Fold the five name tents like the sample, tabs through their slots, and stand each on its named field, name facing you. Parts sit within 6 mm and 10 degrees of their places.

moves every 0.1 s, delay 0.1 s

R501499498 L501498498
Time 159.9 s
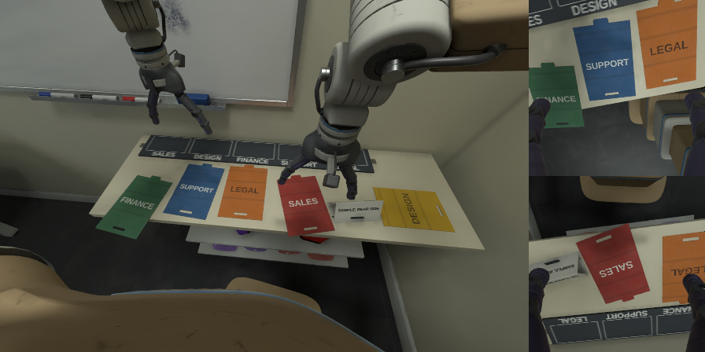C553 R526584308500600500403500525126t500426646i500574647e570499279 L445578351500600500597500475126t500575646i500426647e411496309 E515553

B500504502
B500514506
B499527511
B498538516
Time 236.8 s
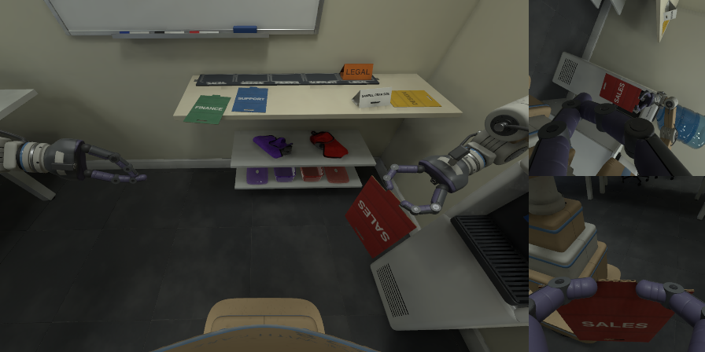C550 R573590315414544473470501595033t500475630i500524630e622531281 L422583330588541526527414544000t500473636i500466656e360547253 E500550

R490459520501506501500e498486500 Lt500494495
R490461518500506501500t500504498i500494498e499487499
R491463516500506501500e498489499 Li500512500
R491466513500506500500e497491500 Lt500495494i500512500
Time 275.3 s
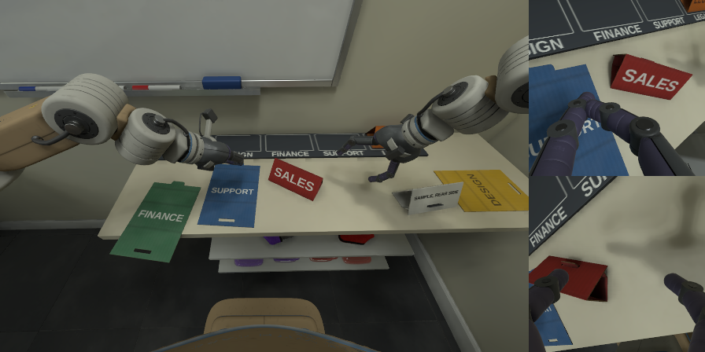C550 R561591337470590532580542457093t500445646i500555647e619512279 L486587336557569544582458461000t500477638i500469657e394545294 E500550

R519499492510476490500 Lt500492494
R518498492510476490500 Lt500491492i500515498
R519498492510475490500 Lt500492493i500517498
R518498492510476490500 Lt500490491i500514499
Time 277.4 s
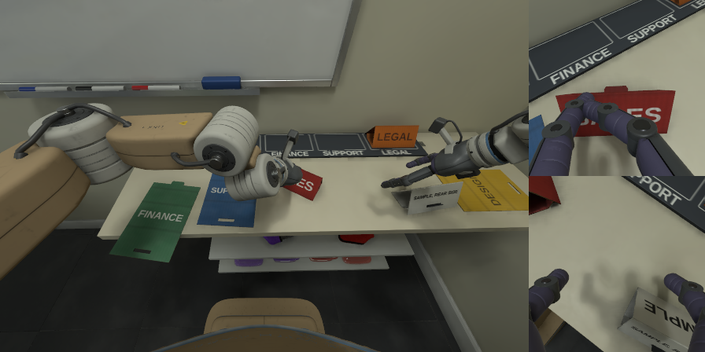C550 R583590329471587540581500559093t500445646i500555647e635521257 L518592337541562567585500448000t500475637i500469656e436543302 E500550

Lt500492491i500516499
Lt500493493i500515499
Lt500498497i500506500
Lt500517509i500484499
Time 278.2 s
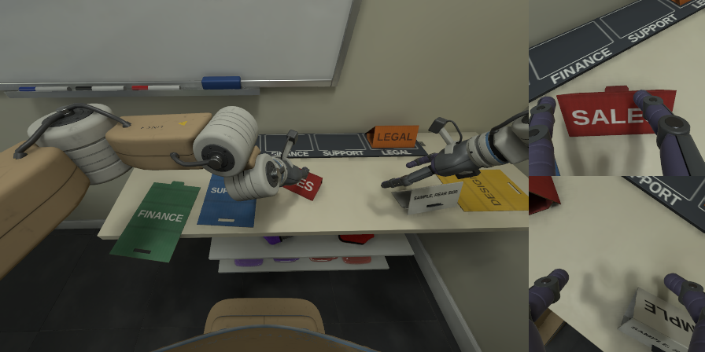C550 R583590329471587540581500559093t500445646i500555647e635521257 L518592337541562567585500448106t500542656i500420645e436543302 E500550

Lt500544475i500483487
Lt500519485
Lt500508492i500498497
hold
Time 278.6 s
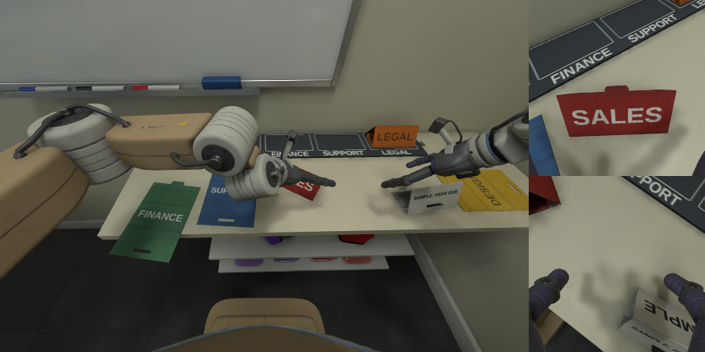C550 R583590329471587540581500559093t500445646i500555647e635521257 L518592337541562567585500448126t500602628i500397629e436543302 E500550

Lt500501498
Li500498498
hold
Lt500499500
Lt500498500
Lt500498500i500497497
L500501500t500494505i500503501
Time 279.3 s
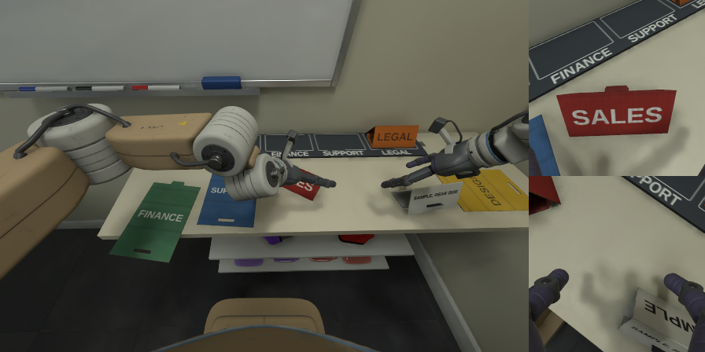C550 R583590329471587540581500559093t500445646i500555647e635521257 L518592337541562567585500448126t500603626i500400632e436543302 E500550

L503509504i500503501
L505518508t500495504i500502500
L506521510t500495504i500499497e499514498
L506520510
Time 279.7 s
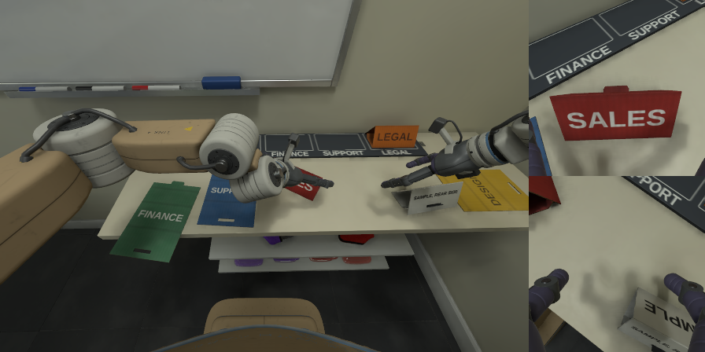C550 R583590329471587540581500559093t500445646i500555647e635521257 L520597339541562567585500448126t500597631i500406637e436545302 E500550

L505520509t500498502
L505518508t500497502i500497497
L502509504i500499499
Lt500487509i500511507
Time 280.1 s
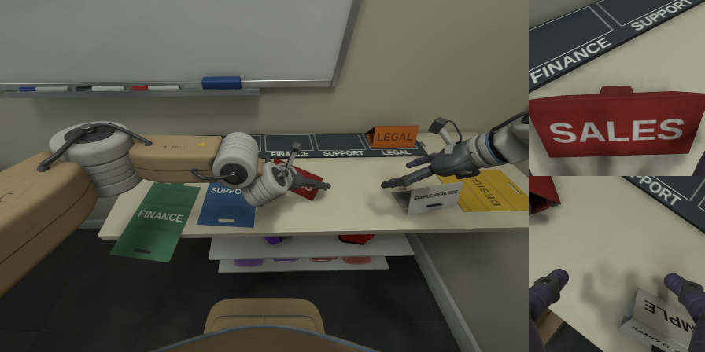C550 R583590329471587540581500559093t500445646i500555647e635521257 L523606344541562567585500448126t500593634i500404633e438550301 E500550

L499498499
Lt500489508i500510507
Lt500501500i500508505
L499499499t500500499i500507503
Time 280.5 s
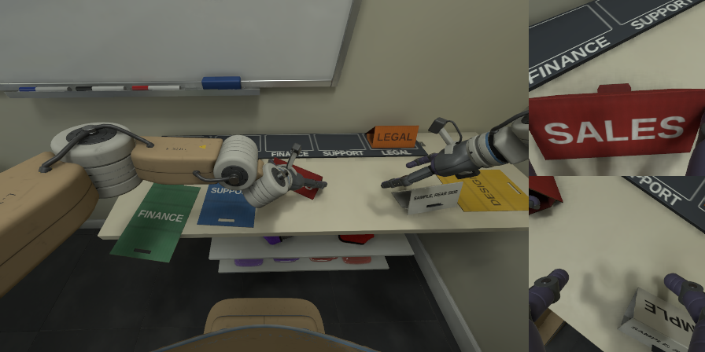C550 R583590329471587540581500559093t500445646i500555647e635521257 L523607344541562567585500448126t500582642i500412638e437550301 E500550

Lt500496501i500511505
Lt500490504i500512505
Li500510504
L495495500500498500500t500491504
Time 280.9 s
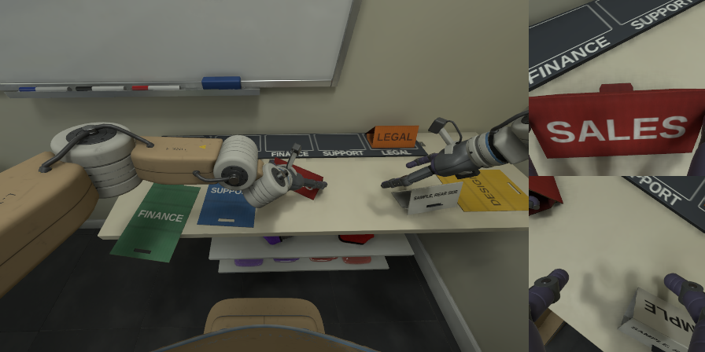C550 R583590329471587540581500559093t500445646i500555647e635521257 L523607344541562567585500448126t500583641i500416640e437550301 E500550

L482485504500494500500
L469477508500489500500i500510505
L460481512500485500500
L455489514500482500500
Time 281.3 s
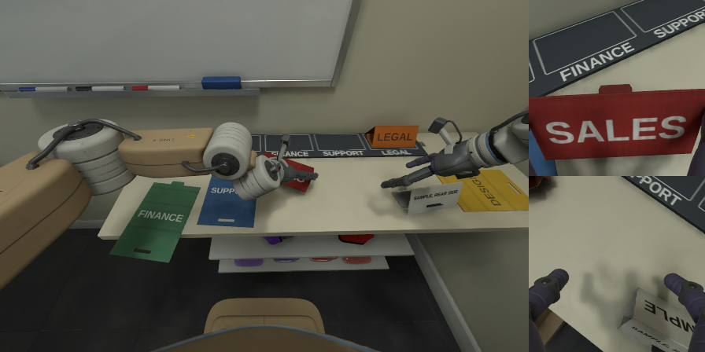C550 R583590329471587540581500559093t500445646i500555647e635521257 L513601347533562571591500458126t500581641i500415639e434549302 E500550

L452494516500481500500
L450495515501482501500
L445496512501484501500e484495501
L442497508500487500500e476479502
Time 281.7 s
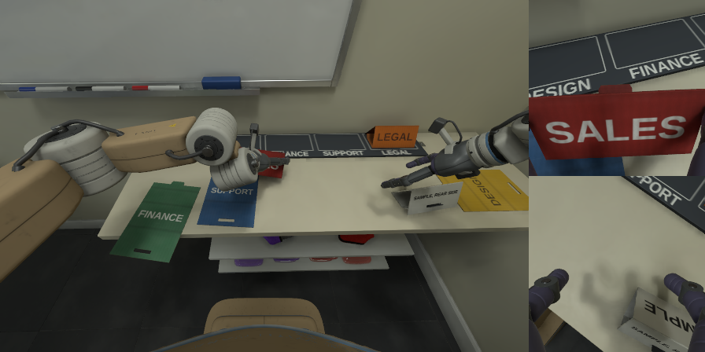C550 R583590329471587540581500559093t500445646i500555647e635521257 L492599354514561578598500482126t500581641i500415639e429550302 E500550

L440497504500490500500e468469502
L438498501500493501500e462465498
L437498499499495501500e455466493
L438498498499496501500e450479487
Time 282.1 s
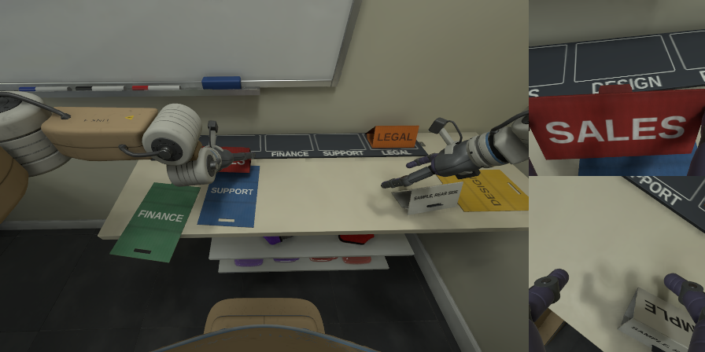C550 R584590329471587540581500559093t500445646i500555647e635521257 L466598356505561579600500494126t500581641i500415639e415539302 E500550

L439499498499496500500e446492480
L439500500499496500500e444499474
L445499507500497500500e450500472
L452499516500498500500
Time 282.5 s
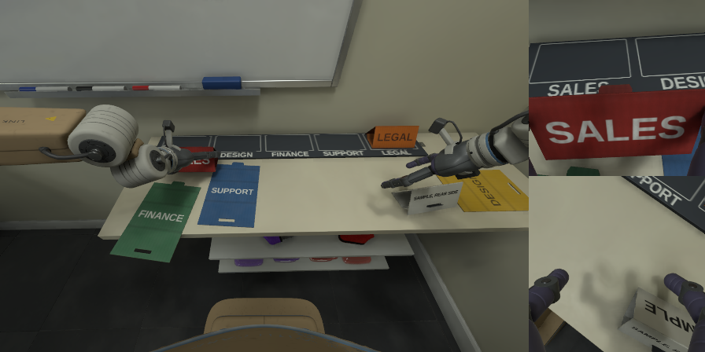C550 R584590329471587540581500559093t500445646i500555647e635521257 L440598356500562579600500500126t500581641i500415639e392533293 E500550

L468499528500499500500
L482499538
L493500541i500510505
L498499537
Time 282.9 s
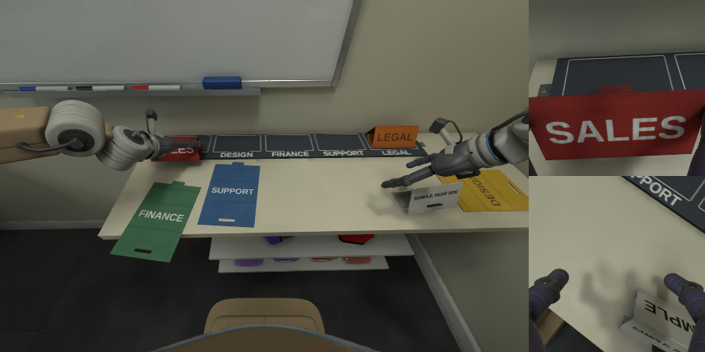C550 R584590329471587540581500559093t500445646i500555647e636521257 L428599370498562578600500502126t500581641i500415639e383534287 E500550

L501498520
hold
hold
hold
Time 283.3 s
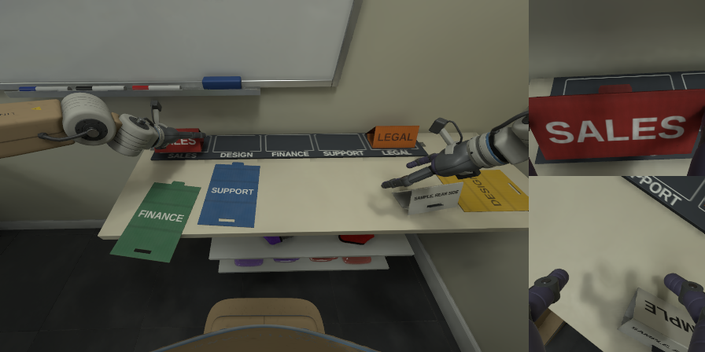C550 R584590329471587540581500559093t500445646i500555647e635521257 L428599377499562579600500501126t500581642i500415639e386534289 E500550

L501504508
L502508517
L502509518
L501508513i500509504
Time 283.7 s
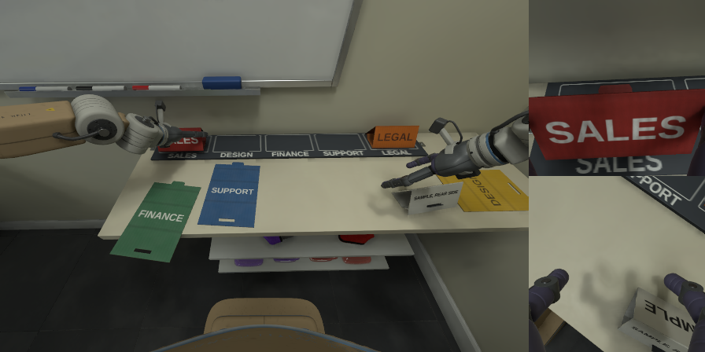C550 R584590329471587540581500559093t500445646i500555647e635521257 L428601382499562578600500502126t500581642i500415639e389536291 E500550

L500508507
L500506502
L500502499
Lt500494503i500507504
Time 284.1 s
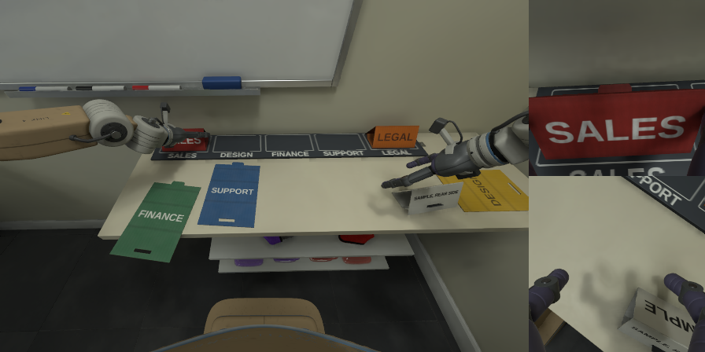C550 R584590329471587540581500559093t500445646i500555647e635521257 L429605385499562578600500501126t500581642i500415639e392538293 E500550

Lt500498501i500502501
L499499499t500501499i500499499
Lt500504498i500497498
Lt500505496i500496497
Lt500511492i500492495
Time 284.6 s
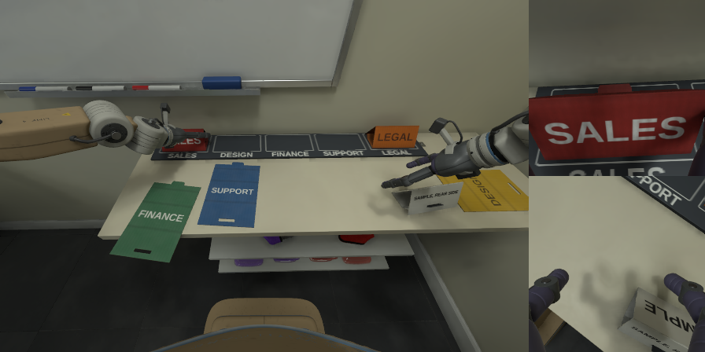C550 R584590329471587540581500559093t500445646i500555647e635521257 L429605385499562579600500501126t500584640i500412637e392538293 E500550

Li500495496
Lt500506496i500497498
hold
hold
R473502503t500489500i500511500 L499492488
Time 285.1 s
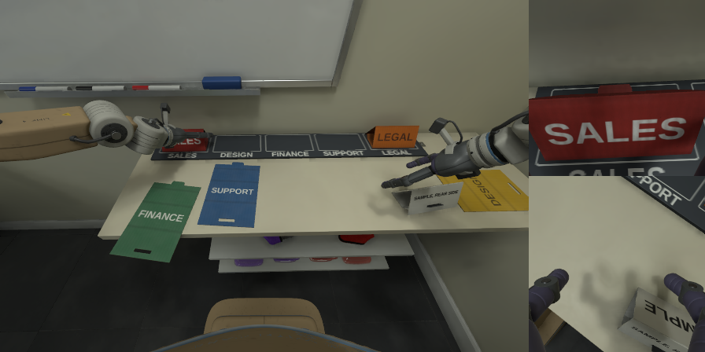C550 R584590329471587540581500559093t500445646i500555647e635521257 L429605385499562579600500501126t500594633i500407634e392538293 E500550

R446505506500499500500t500484501i500518500 L500484477
R435505507 L499478473
R435505507501499500500 L500473470
R436506506501499500500t500496499e455488547 L501467468
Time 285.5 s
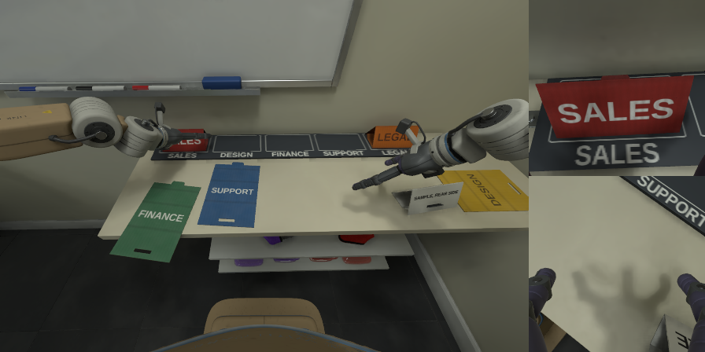C550 R566592332471587540581500559124t500430647i500571647e627516270 L429600378499562579600500501126t500594633i500407634e387535290 E500550

R437505506t500498499 L500466468499499499500t500495504i500506504
R436505507500499500500 L497474471494499491500t500489509i500512509
R436504508 L495486477489500482500t500489508i500512508
R435505507501499501500 L494491479486500478500t500488508i500513508
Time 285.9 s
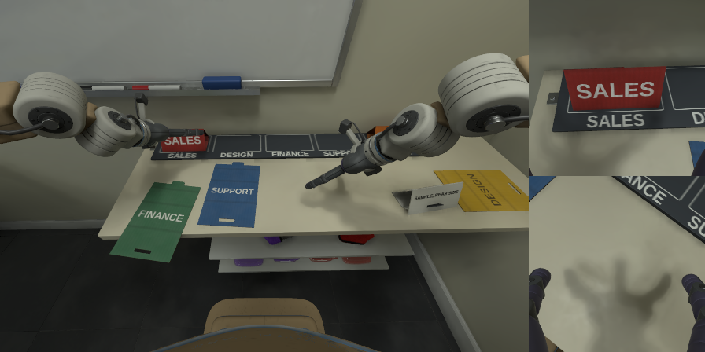C550 R539595335471587539580500560126t500427646i500573647e606512289 L429587365502564577600495502126t500589637i500411637e380528284 E500550

R436505507501499501500 L494492479486501477500t500488505i500513506
R437505507e438505517 L495492479486501477500t500490504i500511504
R438505507501499500500 L495493479486501477500t500493502i500510503
R438506508501498500500 L495495479486501477500i500514501
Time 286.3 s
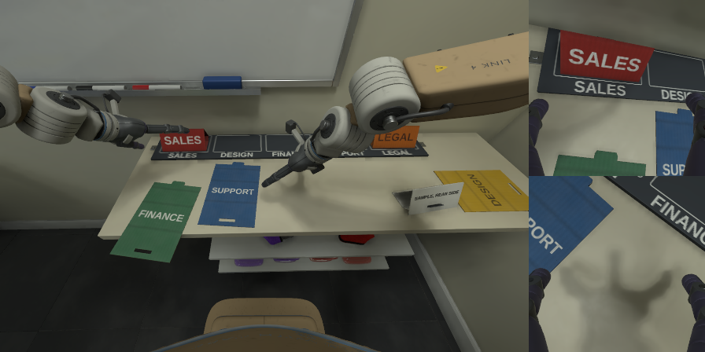C550 R511598339470587539579500561126t500427646i500573647e580514300 L427585355525573563593463506126t500573645i500426646e370529273 E500550

R437507508 L495495479487501477500t500496500i500513500e486504479
R437509508501499501500 L495495479487501477500t500493500i500511500
R444509506 L495496479487501477500t500490500i500511500
R465506503 L496496479486501477500t500491500i500512500
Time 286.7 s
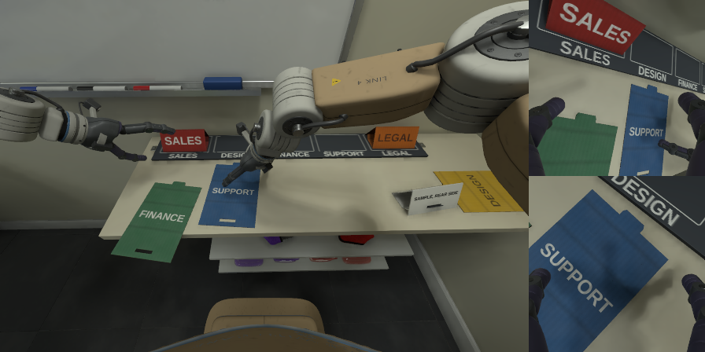C550 R484603343469587538578500563126t500427646i500573647e553520300 L425584347550572549576437515109t500567646i500442647e364531263 E500550

R489500501 L496495479486501477500t500492500i500511500
L496496479487501478500t500493500i500505500
L495496479487501477500t500492500i500503500
L495496479487500477500t500492500
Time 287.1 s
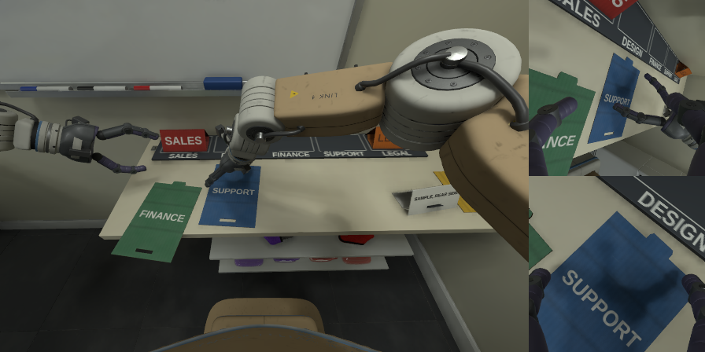C550 R474605344469587539578500563126t500427646i500573647e544523298 L423583337573559535551419530085t500556647i500454647e361535256 E500550

L495496480488500479500t500502500i500503500
L497498487492501487500t500499500i500508500
Lt500497500i500499500
Lt500494499i500498500
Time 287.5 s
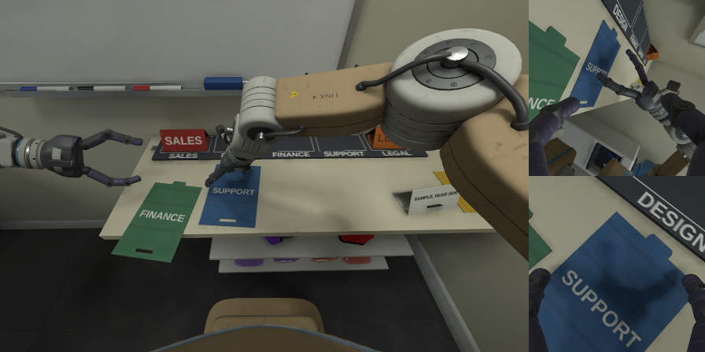C550 R474605344469587539578500563126t500427646i500573647e544523298 L422581330587541526527414544079t500552647i500457647e360538252 E500550

L502498499
hold
hold
R502498499 L502498499
L503498499
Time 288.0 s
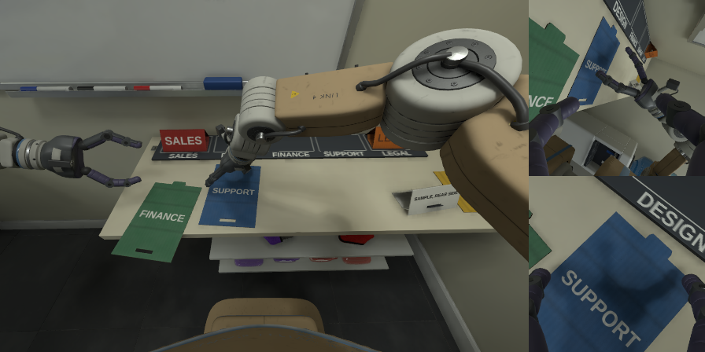C550 R474605344469587539578500563126t500427646i500573647e544523298 L422581330588541526527414544074t500546646i500455647e360538252 E500550

R502499498 L503498499
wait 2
R501498499
Lt500495502i500501501
Lt500476506i500509505
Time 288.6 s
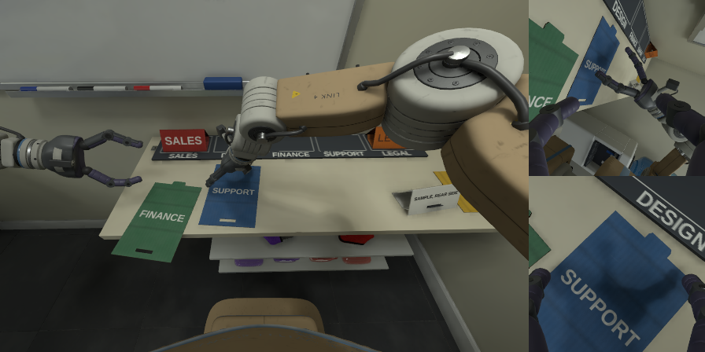C550 R475605344469587539578500563126t500427646i500573647e545523298 L422581330588541526527414544074t500546646i500455647e360538252 E500550

Lt500453503i500522508
Lt500436492i500529507
Lt500440481i500528504
hold
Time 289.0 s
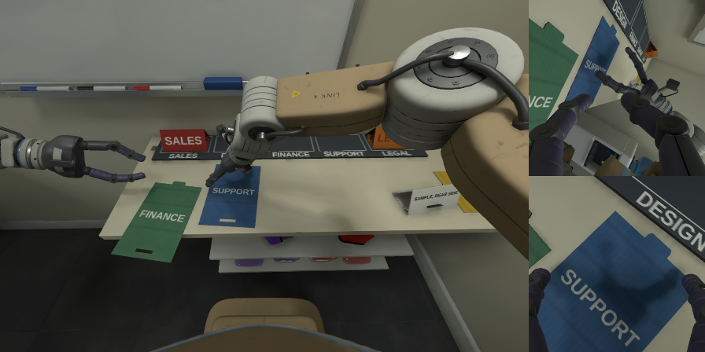C550 R475605344469587539578500563126t500427646i500573647e544523298 L422581330588541526527414544013t500501650i500471655e360538252 E500550

hold
Lt500483488i500518499
Lt500485489i500516499
R502504499 Lt500486488i500518499
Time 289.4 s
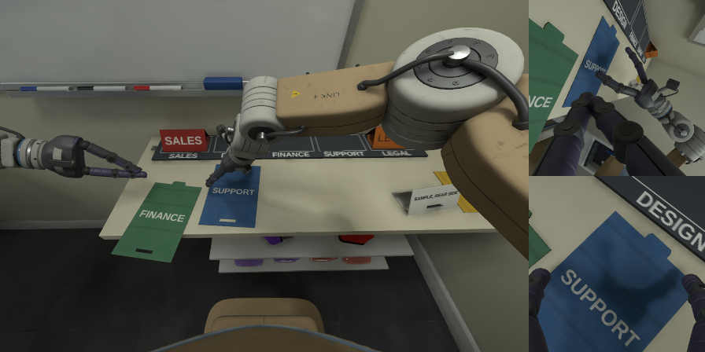C550 R475605344469587539578500563126t500427646i500573647e544523298 L422581330588541526527414544000t500479644i500469658e360538252 E500550

R502514499 Li500517499
R502518499 Lt500485487
R502516499 Lt500484486i500511499
R501512499 Lt500482484
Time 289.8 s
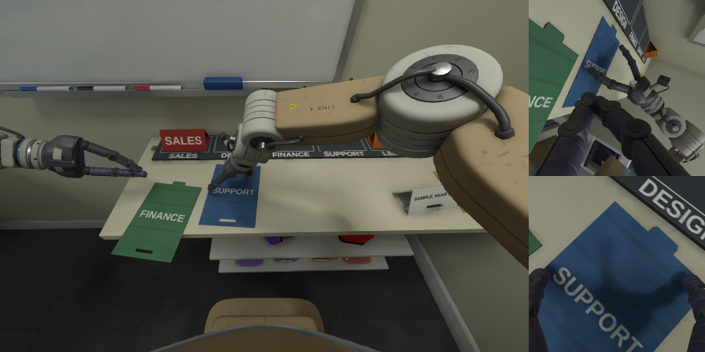C550 R475611344469587539578500563126t500427646i500573647e544526299 L422581330588541526527414544000t500482645i500471658e360538252 E500550

R501509499 Lt500480482
R509505495500499500500 Lt500481482
R523504487 Lt500484485
R533504481499498500500 Lt500481482
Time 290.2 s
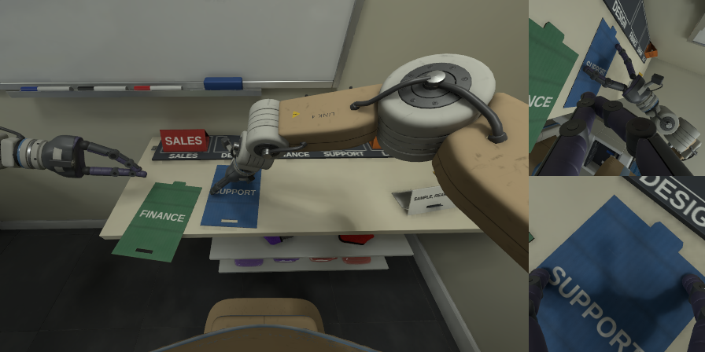C550 R477613343468586539577500563126t500426645i500573646e545529300 L422581330588541526527414544000t500483644i500471658e360538253 E500550

R537504479499498500500t500502501 Lt500482483i500512499
R537503478499498499500i500498501 Lt500482482i500509500
R536503479499498499500t500503501 Lt500483483
R536503480499498499500t500504502i500497501 Lt500483483i500508500
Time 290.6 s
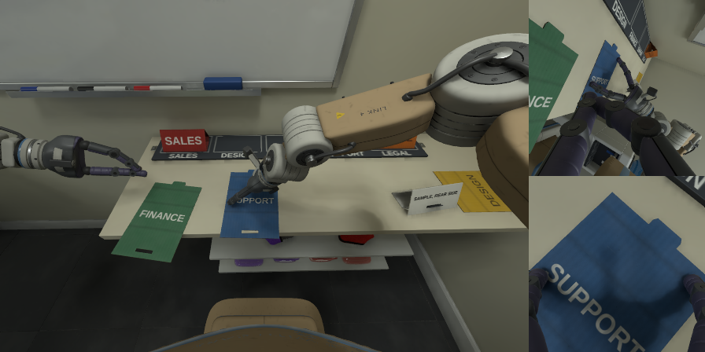C550 R491614335467586539576500565126t500424645i500574646e560525303 L422581330588541526527414544000t500484643i500472658e360538253 E500550

R536503479499498499500 Lt500482483i500509499
R536503479t500505502 Lt500484484i500507500
R536503480498498499500i500496501 Lt500487487i500505500
R536503480t500506502i500496502 Lt500488488i500505500
